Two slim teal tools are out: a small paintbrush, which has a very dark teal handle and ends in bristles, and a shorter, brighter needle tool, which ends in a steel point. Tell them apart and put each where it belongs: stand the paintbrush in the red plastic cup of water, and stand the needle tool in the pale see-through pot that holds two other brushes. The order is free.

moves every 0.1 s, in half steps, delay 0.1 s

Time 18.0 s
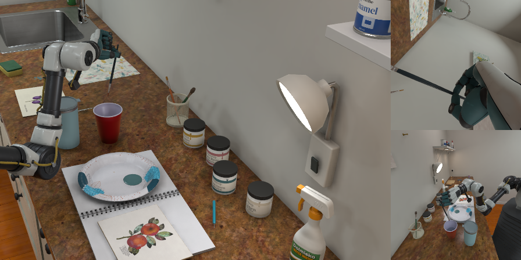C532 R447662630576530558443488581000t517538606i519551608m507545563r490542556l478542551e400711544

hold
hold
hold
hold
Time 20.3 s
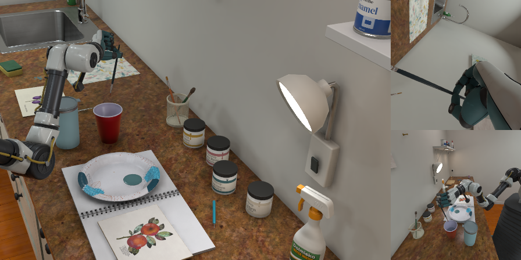C532 R447662630575529560441487580000t517538606i519551608m507545563r490542556l478542551e397702533

Re500488490
hold
hold
hold
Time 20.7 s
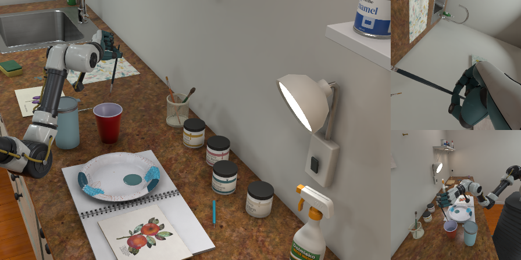C532 R447663630575529560441487580000t517538606i519551608m507545563r490542556l478542551e396701532

hold
Rt503510496
hold
R500498498500500498500
R506514501497498496500
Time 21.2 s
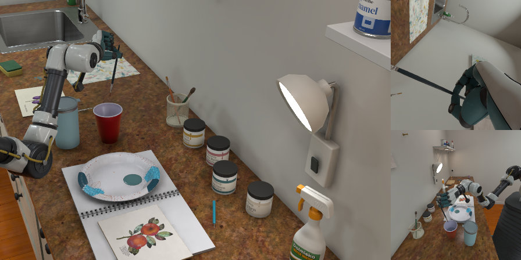C532 R447663630575529560441487580000t518538606i519551608m507545563r490542556l478542551e396701532

R511534502497498496500
R504550499497500496500
R494560493
R487564488
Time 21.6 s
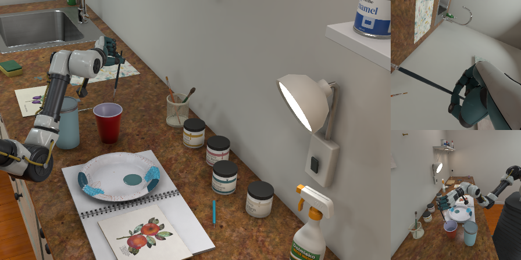C532 R449671630575529560440490580000t518538606i519551608m507545563r490542556l478542551e396705528

R485564489
R485564489
R487564488
R487566488
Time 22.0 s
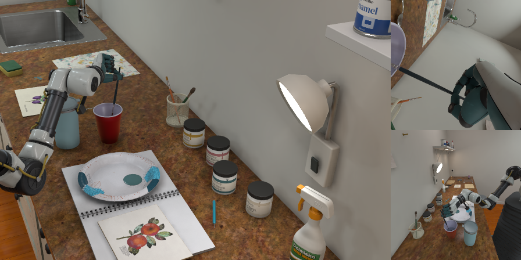C532 R447684628575529560441490580000t518538606i519551608m507545563r490542556l478542551e392711520

R488562490
R488554490
R490540492
R492528493
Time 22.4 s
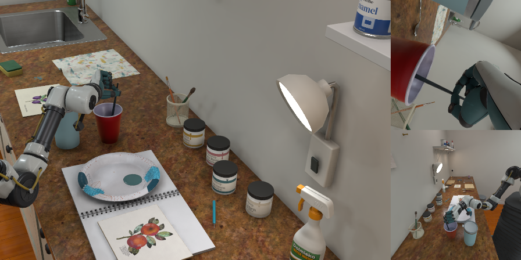C532 R445697626575529560441490580000t518538606i519551608m507545563r490542556l478542551e389715515

R493518495
R495508497
hold
hold
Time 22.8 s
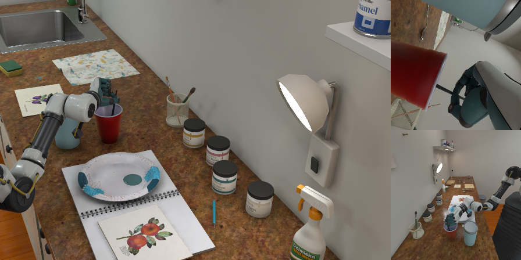C532 R444701626575528560441490580000t518538606i519551608m507545563r490542556l478542551e388715514

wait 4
Rt501507497i501493496
Rt500502499i500498499
Rt500499500i500501500
Rt500497500i499503500
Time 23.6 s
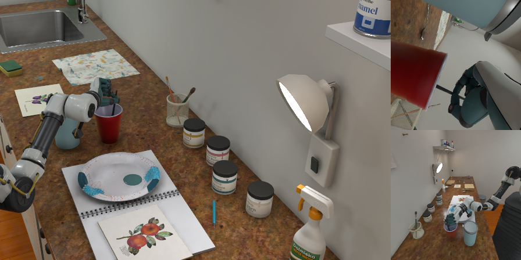C532 R444701626575529560441490580000t518537607i519551609m507545563r490542556l478542551e388715514

Rt500494501i499506500m500500501
Rt500489499i499514499m500500502r500498503l500500503
Rt500494500i499511499m500499506r500498506l501498505
Rm499500506r500498505l500499503
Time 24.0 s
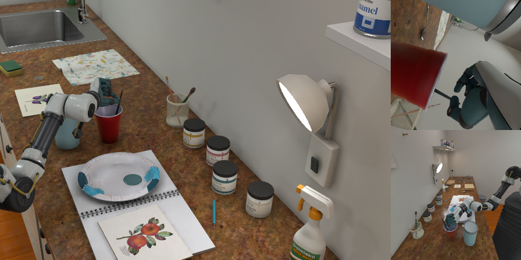C532 R444701626575529560441490580009t518529606i518562608m507545564r490541558l478542553e388715514

Rm499500506l501498505
Rm500500506r500500502
hold
Rr500500502l500500502
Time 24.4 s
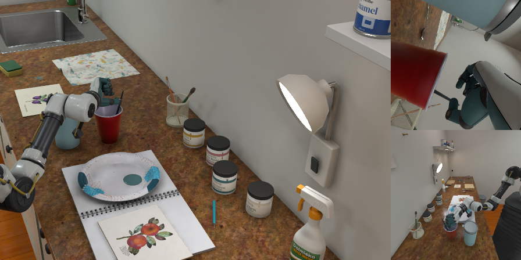C532 R444701626575529560441490580011t518529607i518565608m506544572r490540563l479539558e388715514

Rr500500502
Rr500500502
R491484494
R478468484r500500501
R472456475501502504500
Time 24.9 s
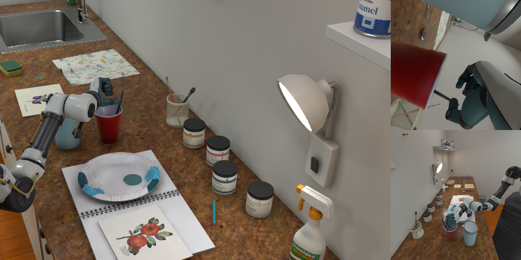C532 R444699625575529560441490580011t518529607i518565608m507544574r490540565l478539560e387716514

R472454471504506507500
R485460466507514515500
R502472461512522526500
R521484455513528534500
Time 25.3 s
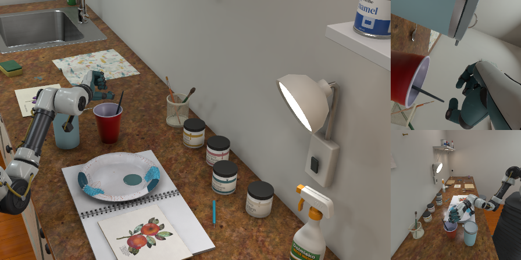C532 R440692619576532556447483583011t518529607i518565608m507544574r490540566l478539560e384717512

R533492450514532536500
R540500449513532534500
R544506448513532532500
R551510449513532532500
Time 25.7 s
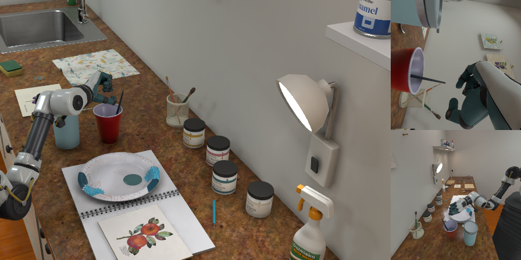C532 R447692609577547543471465589011t518529607i518565608m507544574r490540566l478539560e389718506

R554514448513534532500
R556516445513534532500
R558518445515534532500
R562520444515536532500
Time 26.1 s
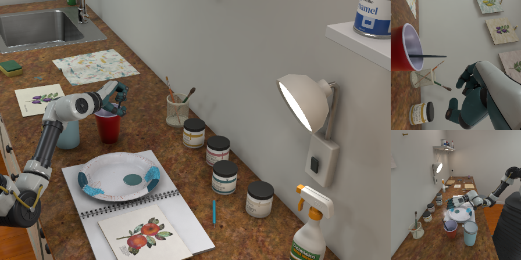C532 R458696598573561531501453589011t518529607i518565608m507544574r490540566l478539560e399716497

R565524441515536532500
R567524441515538532500
R571526438517538533500
R572528436519540533500
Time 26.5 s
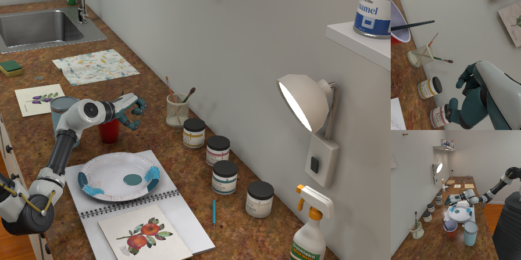C532 R472702585565573521534448579011t518529607i518565608m507544574r490540566l478539560e410711487

R576532431519542533500
R576532431519544533500
R577532429521544532500
R575532429521544532500
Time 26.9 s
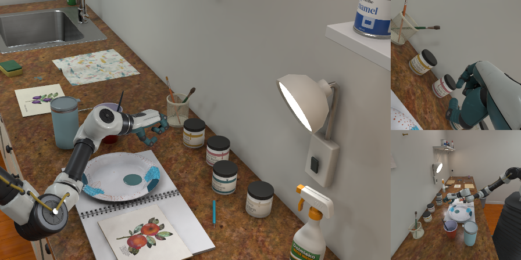C532 R487709571551585515565451557011t518529607i518565608m507544574r490540566l478539560e421702477

R577532427521544532500
R574532425521544532500
R572532424521546532500
R570532422523546530500
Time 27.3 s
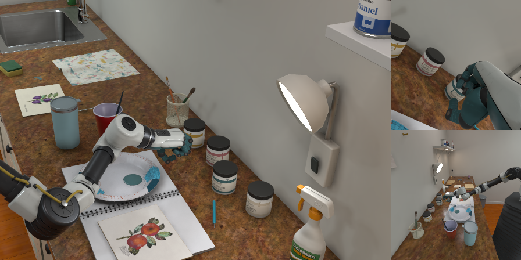C532 R504718555533593516591464523011t518529607i518565608m507544574r490540566l478539560e429691469

R570532422523546530500
R565530421522544528500
R562528418522544528500
R555526421522542526500
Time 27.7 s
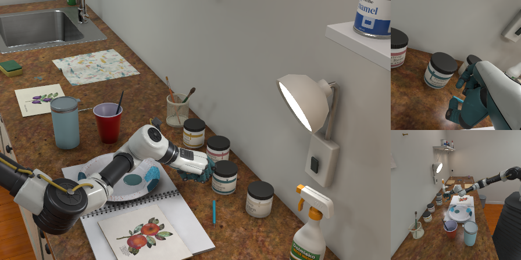C532 R516724541521595522598480492011t518529607i518565608m507544574r490540566l478539560e435681465

R548522429521538522500
R535516444516530517500
R522510459513522512500
R511504475508512507500
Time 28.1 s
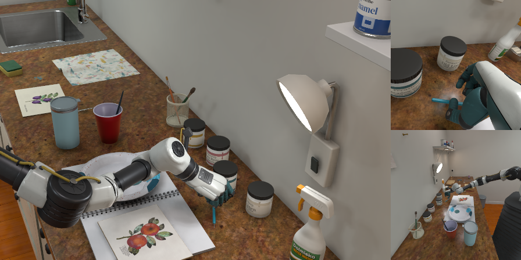C532 R525729528513594530595497467011t518529607i518565608m507544574r490540566l478539560e437676463

hold
hold
hold
R490508484498502500500
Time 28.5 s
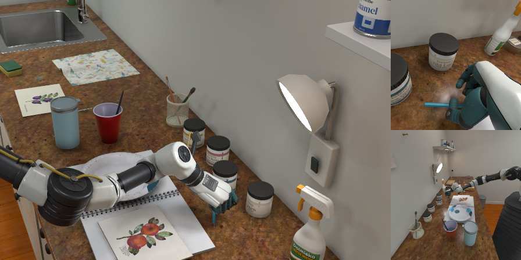C532 R526730526512594532593500464011t518529607i518565608m507544574r490540566l478539560e437675463

R483522469
R482532465
R484532471500502500500
R490528484
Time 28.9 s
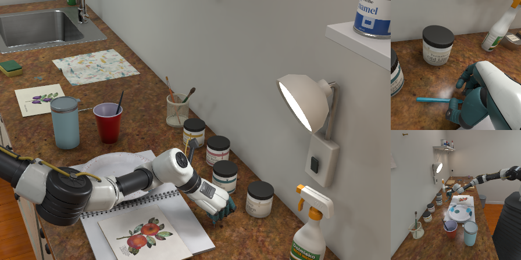C532 R524735521512594531593500463011t518529607i518565608m507544574r490540566l478539560e437672458

R492522493
R496512501
hold
hold
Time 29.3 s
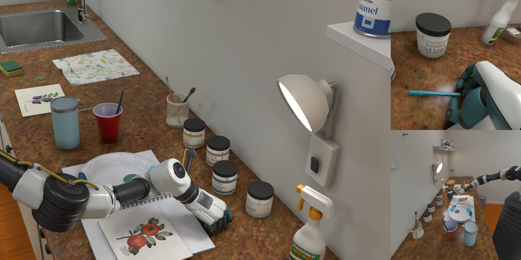C532 R523740519513594531593500462011t518529607i518565608m507544574r490540566l478539560e435676459

R496496499
hold
hold
R498498500
hold
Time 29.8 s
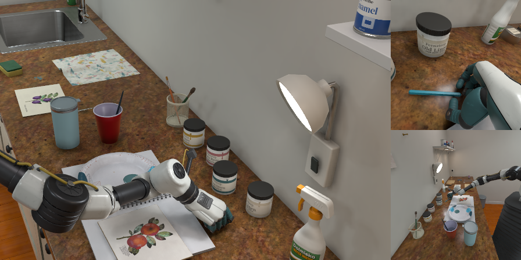C532 R523740519513594531593500462011t518529607i518565608m507544574r490540566l478539560e435676459

R496500499
R496500499
hold
R498498500t500505499i500495500
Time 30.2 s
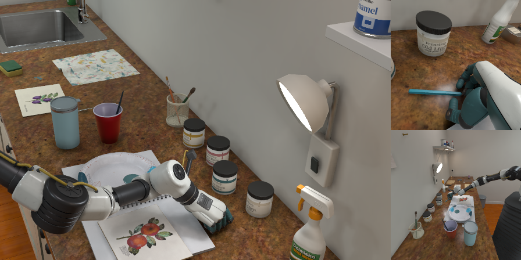C532 R523741519513594531593500462011t518529607i518565608m507544574r490540566l478539560e435677459

hold
Rt500504500i501495500
Rt500502500i501495500
Ri501495500
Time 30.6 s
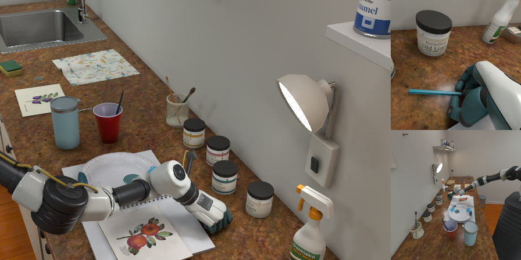C532 R523741519513594531593500462003t518534606i519559608m507544574r490540566l478539560e435677459

Rt500502500i500495500
Rt500503500i500495500
Rt500503500i501495500
R496500499t500501499i500498499
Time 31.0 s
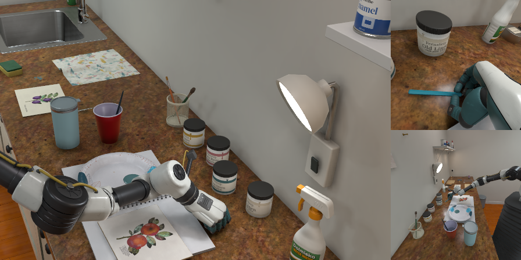C532 R523741519513594531593500462000t518535607i519555609m507544574r490540566l478539560e435677459

Rt500504497i501495496m500500498r500501498l501500498
Rt501508495i502492494m500500497r500500497
Rm500500497r500500497l501500497
R498500500t501509496i501491495m500500497r500500497
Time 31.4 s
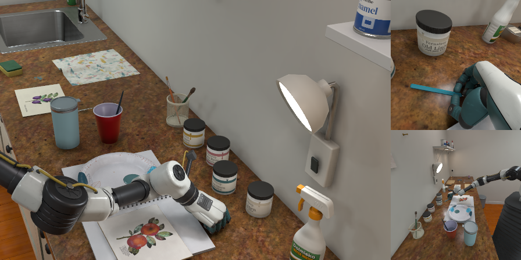C532 R523741519513594531593500462000t518536606i521554607m507544571r490540563l479539557e435678459

Rm500500497r500500497l501500498
Rm500500497r500500497l501500498
Rm500500497r500500497l500500498
hold
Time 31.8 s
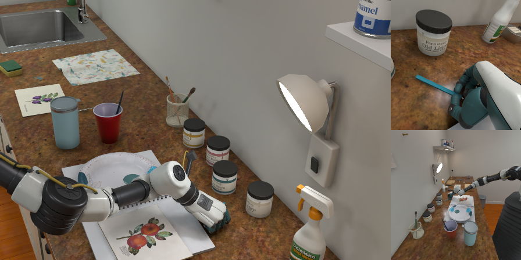C532 R523742519513594531593500462000t518536606i519553607m507544567r490540559l479539554e434678460

Rm500500497r500501497l500500498
hold
Rm500500497l500501498
hold
Rm500501498r500501499l500501499
hold
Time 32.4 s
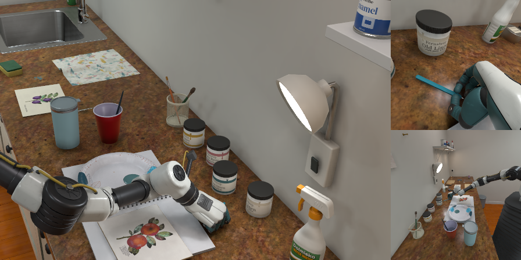C532 R523741519513594531593500462000t518536606i519553607m507545562r490541557l478541552e434678460

R498494500
R498486502r499502499l500501499
R497474507
R500458518498498498500
R501448526494496499500
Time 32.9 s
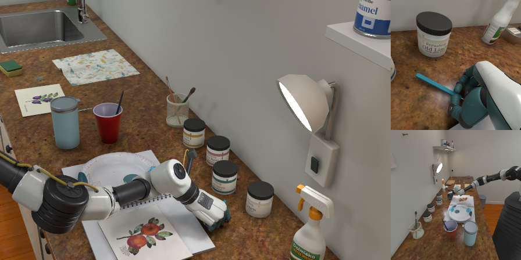C532 R524739520513594531593500462000t518536606i519553607m507545562r490543556l478542551e436675459

R492454520482486502500
R479466508468476505500
R469470508460466504500
R464464522460460504500
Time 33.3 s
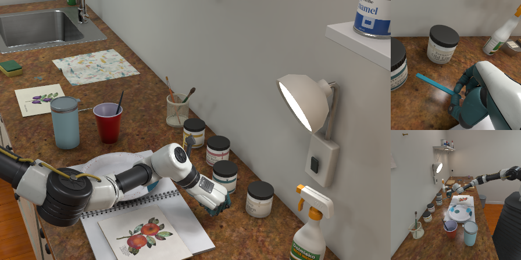C532 R522732523508598518596497474000t518536606i519553607m507545562r490543556l478542551e438673461

R459462537465454501500
R457466548471450498500
R457472556476446493500
R459474560482446492500
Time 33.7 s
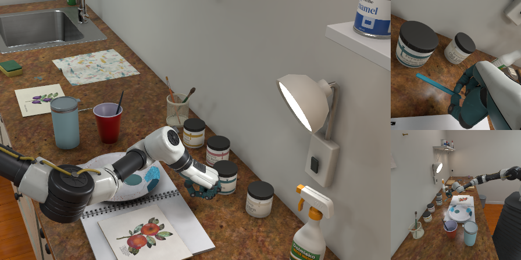C532 R514725530507600497600494507000t518536606i519553607m507545562r490543556l478542551e438673463

R464472565487446488500
R470468572493446487500
R474472579497444484500
R475474585498444482500
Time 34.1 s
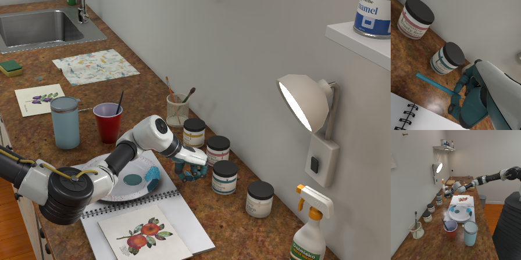C532 R508720544517598493589488544000t518536606i519553607m507545562r490543556l478542551e436678466

R477480586500446480500
R476480591499446478500
R480480592499448474500
R483476593501450473500
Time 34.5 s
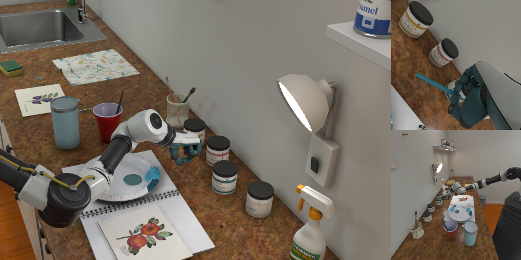C532 R504716562532595501564478574000t518536606i519553607m507545562r490543556l478542551e432689476

R485472593500454471500
R489468592500456471500
R490468590500458469500
R491468586500460469500
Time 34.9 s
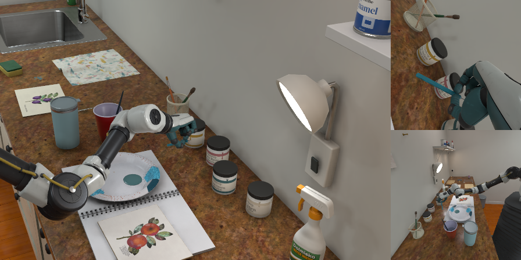C532 R503711581547587513532469589000t518536606i519553607m507545562r490543556l478542551e427695491

R490470582499464467500
R490468580497466468500
R488468580497466468500
R488466578499466467500
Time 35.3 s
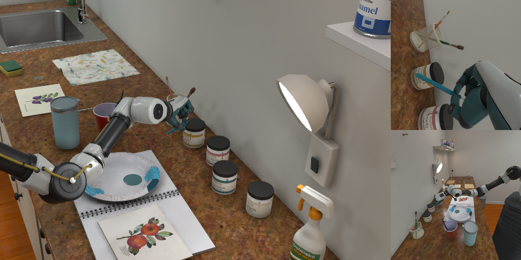C532 R502705598560576525502467594000t518536606i519553607m507545562r490543556l478542551e424695506

R485468577499468467500
R483466575499470467500
R481466574497472468500
R479464574499472467500
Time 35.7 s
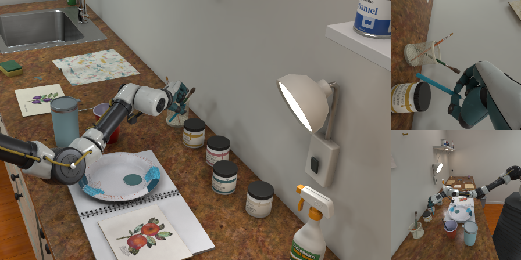C532 R500699615568562539474471592000t518536606i519553607m507545562r490543556l478542551e421691518

R476464572499472467500
R475462568499472467500
R473462567499474465500
R471462565499474467500
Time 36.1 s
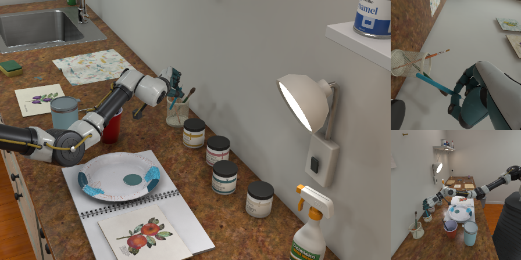C532 R496692630572546552452480585000t518536606i519553607m507545562r490543556l478542551e419683530

R471464559500478471500
R473466548501480473500
R478474533500486480500
R484480522501490485500
